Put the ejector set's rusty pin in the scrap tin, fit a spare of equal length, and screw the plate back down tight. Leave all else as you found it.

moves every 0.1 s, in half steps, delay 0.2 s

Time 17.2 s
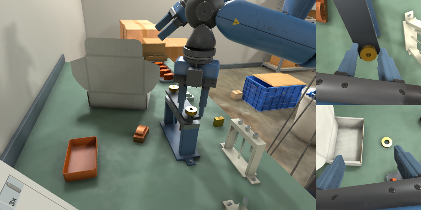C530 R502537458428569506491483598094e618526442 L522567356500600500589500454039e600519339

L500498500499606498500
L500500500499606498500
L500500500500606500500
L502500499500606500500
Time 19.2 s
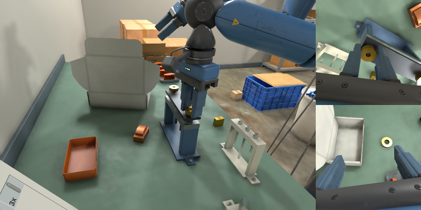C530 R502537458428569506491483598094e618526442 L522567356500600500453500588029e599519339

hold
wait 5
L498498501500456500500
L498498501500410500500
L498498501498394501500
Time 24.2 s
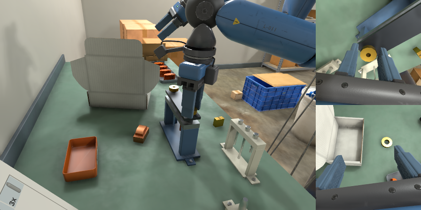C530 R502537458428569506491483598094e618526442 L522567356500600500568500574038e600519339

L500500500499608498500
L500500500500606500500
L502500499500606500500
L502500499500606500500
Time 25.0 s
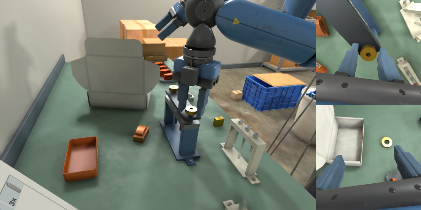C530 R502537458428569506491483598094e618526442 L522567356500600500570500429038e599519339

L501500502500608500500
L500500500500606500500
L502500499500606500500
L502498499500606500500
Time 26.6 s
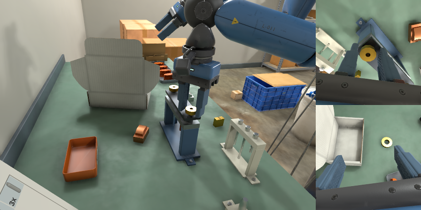C530 R502537458428569506491483598094e618526442 L522567356500600500445500583038e599519339

L500498500500578500500
L500500500500550500500
L500500500500526500500
hold
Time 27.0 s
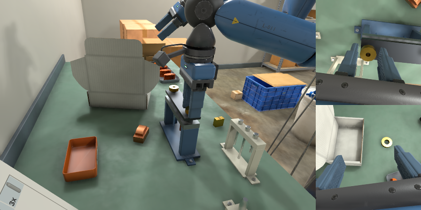C530 R502537458428569506491483598094e618526442 L522567356500600500491500600038e599519339

hold
hold
hold
L500498500501456502504
L500498500501410502500
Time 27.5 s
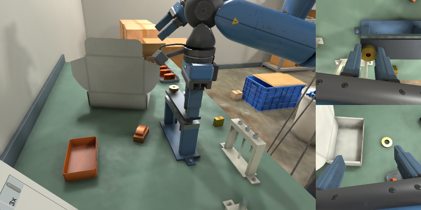C530 R502537458428569506491483598094e618526442 L522567356500600499495501600028e599519339

L500498500500394500500
L500498500500394500500
L500498500501394502500
L500498500500392500500
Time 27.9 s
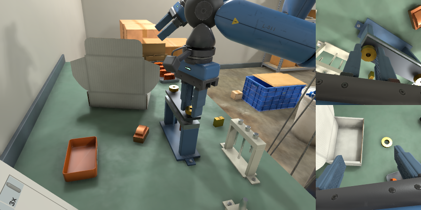C530 R502537458428569506491483598094e618526442 L522567356500600500430500571028e599519339

L500498500500392500500
L500498500501394502500
L500498500500394500500
L500498500500394500500
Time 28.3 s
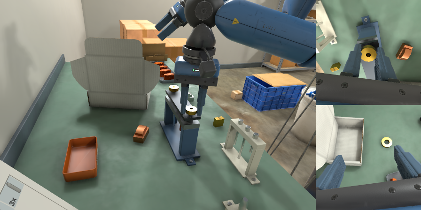C530 R502537458428569506491483598094e618526442 L522567356500600500400500498028e599519339

L500498500498392501500
L500498500498392501500
L500498500500394500500
L500498500500394500500
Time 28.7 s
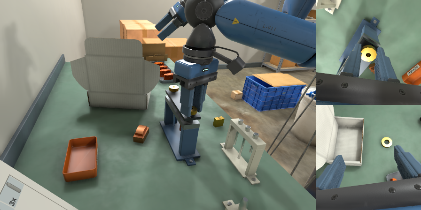C530 R502537458428569506491483598094e618526442 L522567356500600500433500426028e599519339

L500498500498392501500
L500498500498394501500
L500498500500394500500
L500498500500392500500
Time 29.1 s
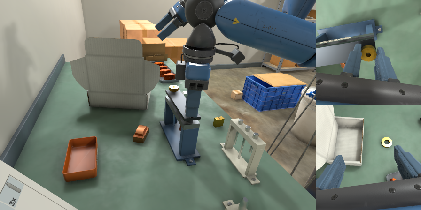C530 R502537458428569506491483598094e618526442 L522567356500600500507500400028e599519339

L500498500498392501500
L500498500498392501500
L500498500500394500500
L500498500500394500500
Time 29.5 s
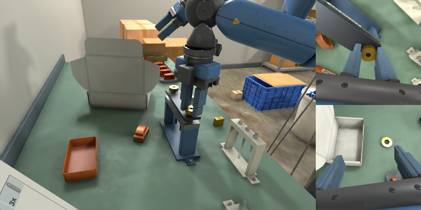C530 R502537458428569506491483598094e618526442 L522567356500600500577500437028e599519339

L500498500500394500500
L500498500500394500500
L500498500500392500500
L500498500500392500500
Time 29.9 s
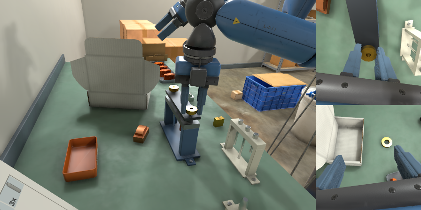C530 R502537458428569506491483598094e618526442 L522567356500600500599500512028e599519339

L500498500500392500500
L500498500500398500511
L500498500500422500500
L500498500500448500500
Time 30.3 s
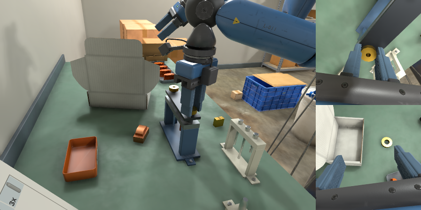C530 R502537458428569506491483598094e618526442 L522567356500600500561500580028e599519339

L500498500500474500500
hold
hold
L502500499500500500500
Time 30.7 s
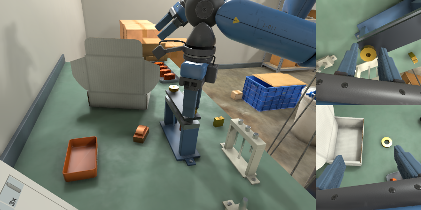C530 R502537458428569506491483598094e618526442 L522566356500600500540500592039e599519339

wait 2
L500500500
hold
L500500500500508500500
L500500500500546500500
L500498500500586500500
L500498500500604500500
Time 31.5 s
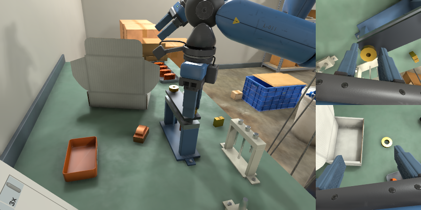C530 R502537458428569506491483598094e618526442 L522567356500600500553500585039e599519339

L500500500500606500500
L500500500500608500500
L500500500500608500500
L502498499500608500500
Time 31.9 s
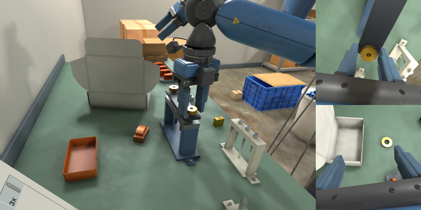C530 R502537458428569506491483598094e618526442 L522567356500600500598500521039e599519339

L502498499500608500500
L500500500500608500500
L500500500500608500500
L501500502500608500500
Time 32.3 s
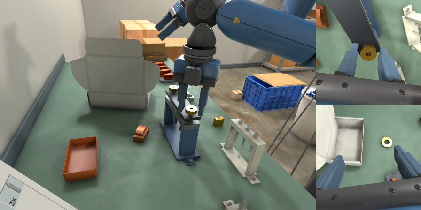C530 R502537458428569506491483598094e618526442 L522566356500600500582500443039e599519339

L501500502500608500500
L500500500499608498500
L500498500500608500500
L500498500500608500500
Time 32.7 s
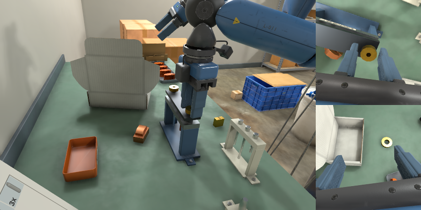C530 R502537458428569506491483598094e618526442 L522567356500600500515500401039e599519339

L502500499500608500500
L502500499500608500500
L502500499500608500500
L500500500500608500500
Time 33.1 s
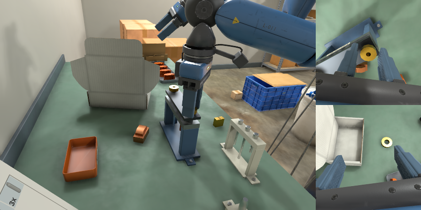C530 R502537458428569506491483598094e618526442 L522567356500600500438500422039e599519339

L500498500500608500500
L500498500500608500500
L500500500500608500500
L500500500500608500500
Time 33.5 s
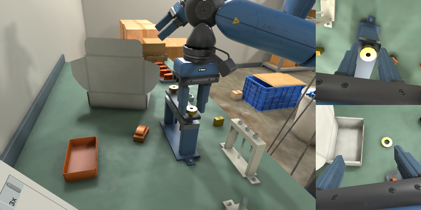C530 R502537458428569506491483598094e618526442 L522566356500600500400500492039e599519339

L500500500500608500500
L500500500500608500500
L500498500500608500500
L500498500500608500500
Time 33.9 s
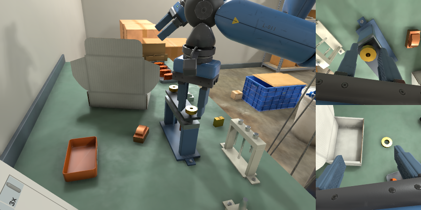C530 R502537458428569506491483598094e618526442 L522567356500600500426500568039e599519339

L500500500500604500483
L502500499500580500500
L502500499500552500500
L500500500500526500500
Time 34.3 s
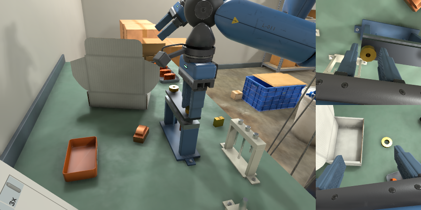C530 R502537458428569506491483598094e618526442 L522566356500600500490500600039e599519339

hold
hold
L500500500500500500493
L500500500500500500504
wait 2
L500500500500454500500
L500498500500408500500
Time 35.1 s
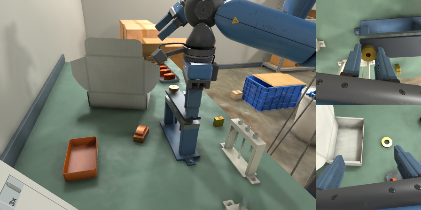C530 R502537458428569506491483598094e618526442 L522567356500600500502500600028e599519339

L500498500500394500500
L500498500500392500500
L500498500500392500500
L500498500498392501500
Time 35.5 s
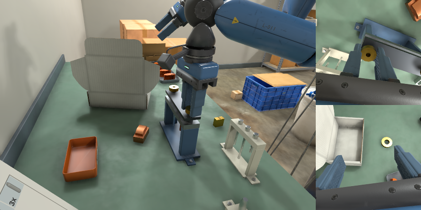C530 R502537458428569506491483598094e618526442 L522566356500600500442500581028e599519339

L500498500498392501500
L500498500500392500500
L500498500500392500500
L500498500500392500500
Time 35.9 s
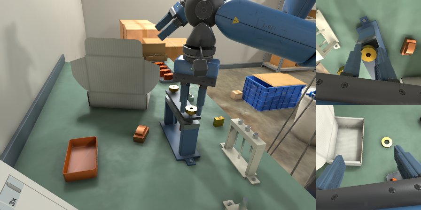C530 R502537458428569506491483598094e618526442 L522566356500600500401500513028e599519339

L500498500500392500500
L500498500498392501500
L500498500498392501500
L498498501500392500500
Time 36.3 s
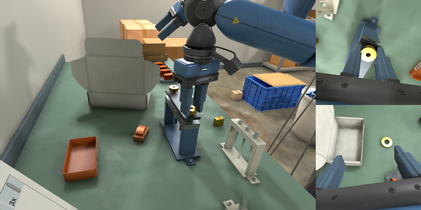C530 R502537458428569506491483598094e618526442 L522566356500600500423500436028e599519339

L498498501500392500500
L498498501498392501500
L500498500498392501500
L500498500500392500500
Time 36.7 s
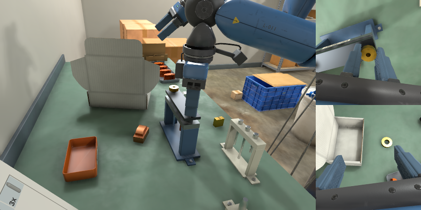C530 R502537458428569506491483598094e618526442 L522566356500600500504500400028e599519339

L500498500500392500500
L499498498498392501500
L499498498498392501500
L499498498500392500500
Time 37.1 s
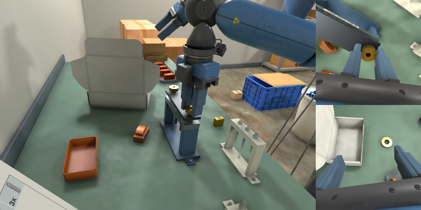C530 R502537458428569506491483598094e618526442 L522566356500600500569500427028e599519339

L500498500500392500500
L500498500498392501500
L500498500500392500500
L500498500500390500500
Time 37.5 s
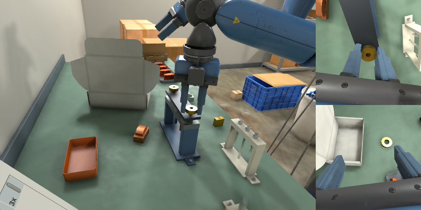C530 R502537458428569506491483598094e618526442 L522566356500600500599500511028e599519339

L500498500500392500500
L500498500500398500511
L500498500500420500500
L500498500500448500500
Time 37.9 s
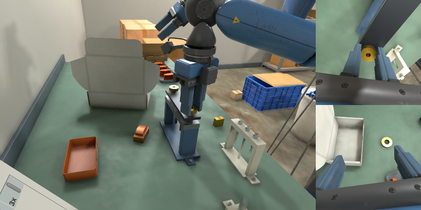C530 R502537458428569506491483598094e618526442 L522566356500600500568500573028e599519339

L500498500500474500500
hold
L502500499
L502500499500500500500
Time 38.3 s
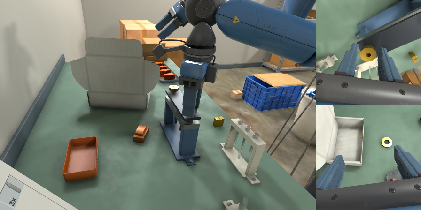C530 R502537458428569506491483598094e618526442 L522566356500600500540500592039e599519339

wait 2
L500500500500546500500
L500500500500592500500
L500500500500608500500
L500500500500608500500
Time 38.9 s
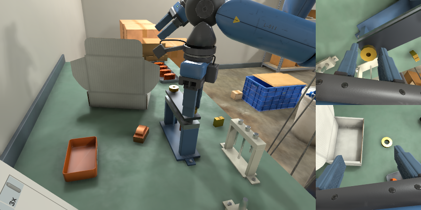C530 R502537458428569506491483598094e618526442 L522566356500600500560500580039e599519339

L500500500500608500500
L500500500500608500500
L502500499500608500500
L502498499500610500500
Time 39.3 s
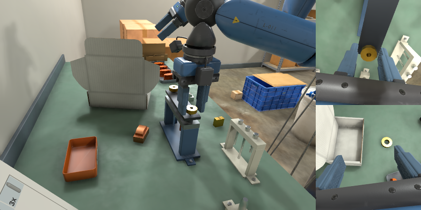C530 R502537458428569506491483598094e618526442 L522566356500600500600500500039e599519339

L500498500500610500500
L500500500500608500500
L501500502500608500500
L501500502500610500500
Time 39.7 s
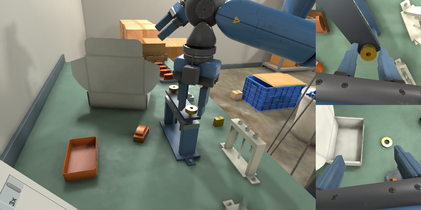C530 R502537458428569506491483598094e618526442 L522566356500600500568500426039e599519339

L500500500500610500500
L500500500500608500500
L500500500500608500500
L502500499500610500500
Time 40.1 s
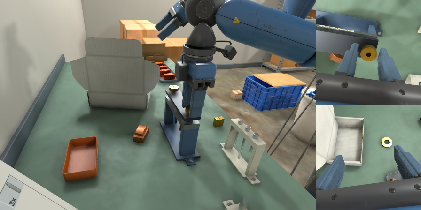C530 R502537458428569506491483598094e618526442 L522566356500600500502500400039e599519339

L502498499500608500500
L500498500500608500500
L500500500500608500500
L500500500500604500483
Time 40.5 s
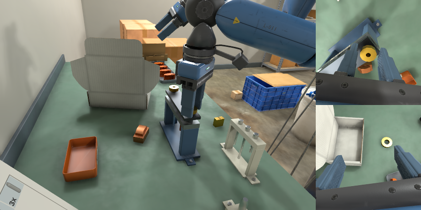C530 R502537458428569506491483598094e618526442 L522566356500600500428500431039e599519339

L500500500500580500500
L500500500500554500500
L500500500498526501500
L500498500498508501500
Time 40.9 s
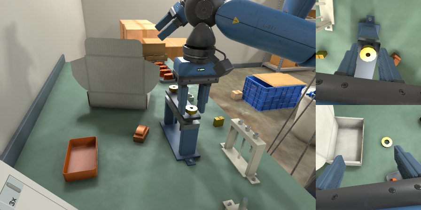C530 R502537458428569506491483598094e618526442 L522566356500600500400500491034e599519339

hold
L500498500500500500493
L500498500500500500504
hold
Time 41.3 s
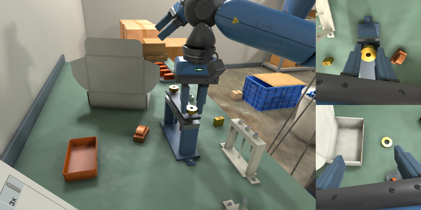C530 R502537458428569506491483598094e618526442 L522566356500600500400500499028e599519339

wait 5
L500498500501454502500
L500498500501408502500
L500498500500392500500
L500498500500390500500
L500498500500390500500
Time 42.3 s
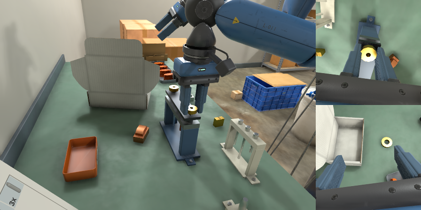C530 R502537458428569506491483598094e618526442 L522566356500600500410500456028e599519339

L500498500500392500500
L500498500500392500500
L500498500500390500500
L500498500500390500500
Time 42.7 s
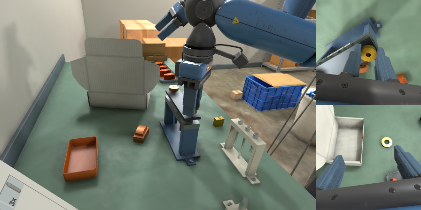C530 R502537458428569506491483598094e618526442 L522566356500600500471500404028e599519339

L500498500500390500500
L500498500500392500500
L500498500500392500500
L500496500500390500500
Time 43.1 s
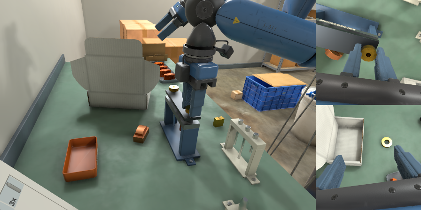C530 R502537458428569506491483598094e618526442 L522566356500600501551500414028e599519339

L500496500500390500500
L500496500500392500500
L500496500499392498500
L498496501500392500500
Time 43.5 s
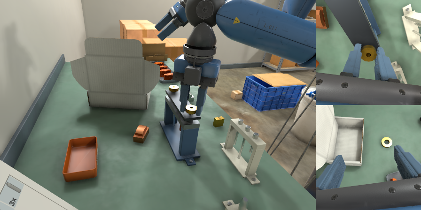C530 R502537458428569506491483598094e618526442 L522566356500600500599500490028e600519339

L500496500500390500500
L500496500500390500500
L500498500500396500500
L500498500500420500500
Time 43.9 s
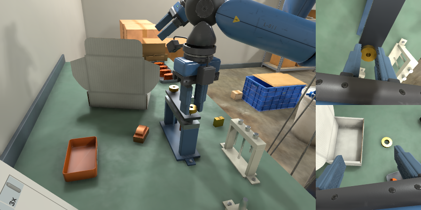C530 R502537458428569506491483598094e618526442 L522566356500600500581500558028e599519339

L500496500500448500500
L500496500500474500500
hold
hold
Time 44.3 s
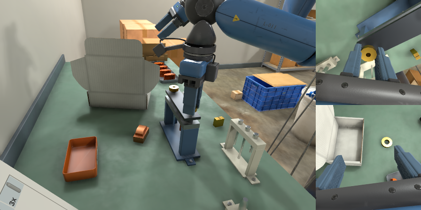C530 R502537458428569506491483598094e618526442 L522565356500600500541500591028e599519339

L500494500
L500488500
L502480499500502500500
L503472496500508500500
